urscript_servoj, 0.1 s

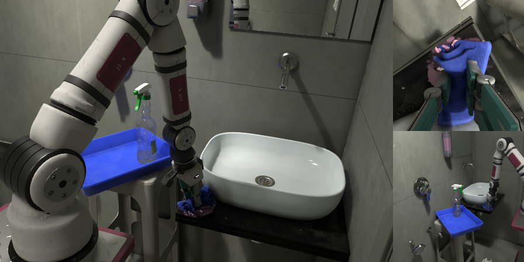R joints 21 38 -2 133 14 -7 -2, 705 -180 745, 23 -15 -96, 57 82 1, 18. Torso joints 338. Camera -118 -404 1382, 87 24 -43, 29 -96 5
servoj([0.3688, 0.6689, -0.0367, 2.3132, 0.2523, -0.1140, -0.0422])
rq_move(217)
set_torso([0.338])

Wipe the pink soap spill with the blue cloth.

servoj([0.2293, 0.6831, -0.1118, 2.2864, 0.3684, -0.0856, 0.0333])
rq_move(233)
